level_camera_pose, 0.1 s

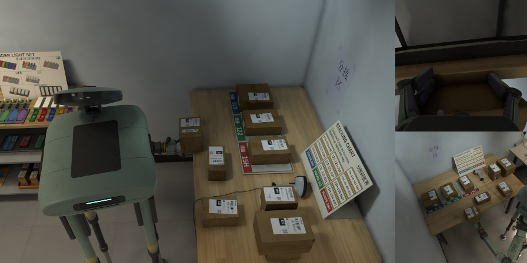R -48 1457 1412, 100 -5 4, -4 -11 99, 109. Base. Camera 1438, 0 69 73, 100 1 0
R488864603600495504496489599109 B500500500

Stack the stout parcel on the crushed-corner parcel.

R488863603600492504495490599109
